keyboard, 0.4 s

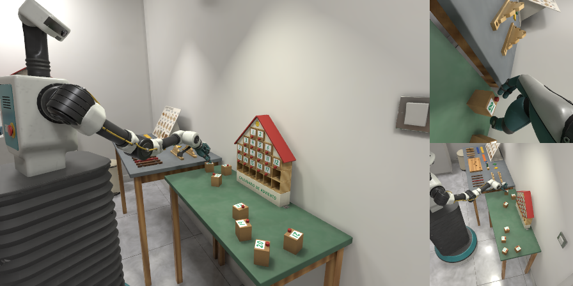R -43 434 1328, 62 77 16, -25 0 97, 48, tips 15 15 124, 23 79 126, 6 79 125, -10 40 66, -21 39 60. Base. Camera 506, 0 24 97, 100 2 0

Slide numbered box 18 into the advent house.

> f25 x11 thumb 0 5 0 index 0 -6 0 middle 0 -4 0
